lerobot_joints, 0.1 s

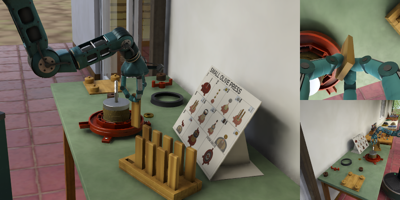R joints 36 10 99 19 -73 150, 439 -220 182, 1 -2 -100, -99 11 -1, 5, tips 0 -19 153, 6 4 148, -6 3 149. Torso joints 834. Base. Camera -813 -987 723, 82 46 -35, 50 -87 3
{"j1.pos": 35.9, "j2.pos": 10.3, "j3.pos": 98.8, "j4.pos": 18.9, "j5.pos": -73.2, "j6.pos": 150.4, "grip.pos": 4, "thumb_x.pos": 0.0, "thumb_y.pos": -18.7, "thumb_z.pos": 153.1, "index_x.pos": 6.1, "index_y.pos": 3.5, "index_z.pos": 148.5, "middle_x.pos": -6.0, "middle_y.pos": 3.5, "middle_z.pos": 148.8, "t1.pos": 834.3, "forward.pos": 0.0, "left.pos": 0.0, "turn_left.pos": 0.0}

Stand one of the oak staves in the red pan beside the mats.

{"j1.pos": 29.8, "j2.pos": 15.5, "j3.pos": 91.9, "j4.pos": 17.9, "j5.pos": -70.2, "j6.pos": 152.3, "grip.pos": 18, "thumb_x.pos": 0.0, "thumb_y.pos": 16.3, "thumb_z.pos": 130.3, "index_x.pos": -18.9, "index_y.pos": -13.5, "index_z.pos": 124.5, "middle_x.pos": 20.0, "middle_y.pos": -13.5, "middle_z.pos": 123.8, "t1.pos": 834.3, "forward.pos": 0.0, "left.pos": 0.0, "turn_left.pos": 0.0}
